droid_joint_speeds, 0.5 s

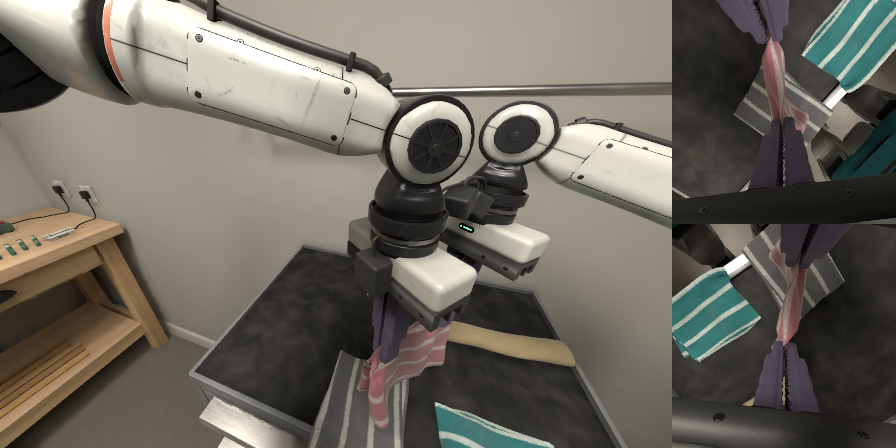R joints 101 25 -78 91 107 -103 -64, 433 -71 1115, -9 9 -99, 71 70 0, 4. L joints 138 12 -114 103 135 -73 28, 355 8 1117, -1 -1 -100, -72 -70 1, 4. Torso joints 403. Base. Head 15 28. Camera 158 24 1400, 85 23 -47, 26 -97 0

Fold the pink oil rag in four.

[0.09, -0.06, -0.11, -0.01, 0.10, 0.02, -0.55, 0.97, 0.13, -0.15, -0.03, 0.02, 0.21, 0.07, 0.62, 0.97, -0.003, 0.000, 0.000, 0.000, 0.00, 0.00]
